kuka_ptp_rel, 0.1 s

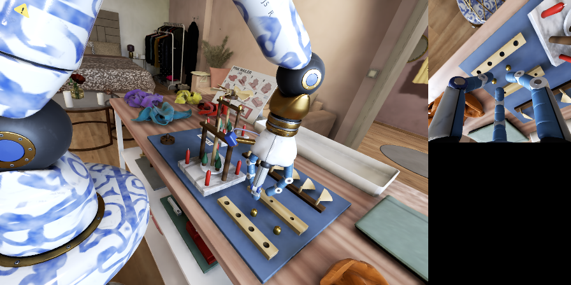R joints 5 19 -15 115 8 47 -49, 439 -123 124, -1 1 -100, 92 40 0, 27, tips 0 -21 146, 19 11 145, -19 11 146. Torso joints 527. Base. Camera 129 -324 408, 54 70 -47, 82 -55 14

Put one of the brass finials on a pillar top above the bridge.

PTP_REL {A1 1.60, A2 3.21, A3 0.50, A4 -2.48, A5 0.42, A6 -0.82, A7 -2.70}
GRIP(20.1)
SET_thumb({thumb_x 0.0, thumb_y 2.7, thumb_z -1.2})
SET_index({index_x -3.9, index_y -2.5, index_z -2.1})
SET_middle({middle_x 2.9, middle_y -1.5, middle_z -2.1})
